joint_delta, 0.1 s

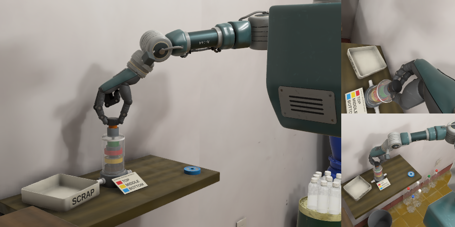R joints 95 24 -99 91 -102 46 -155, 592 90 177, 3 3 -100, 66 75 4, 21, tips 14 29 124, 24 67 125, 4 64 124, -10 43 56, -22 42 51. Torso joints 732. Base. Camera -334 798 412, 70 -69 -19, -70 -71 0

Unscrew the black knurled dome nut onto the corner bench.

R502495498500495507516487t500502500i500499500m500499500r500500500l500500500 B500500500
